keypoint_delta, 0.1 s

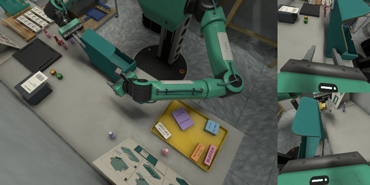R -278 585 570, 63 53 -57, -68 3 -73, 3. L -119 615 387, -61 53 59, 69 0 72, 55. Base. Camera 752, -1 89 46, 100 1 0

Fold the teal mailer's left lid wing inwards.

R500505499496500496502500503 L503501532504499504498500498 B500500500
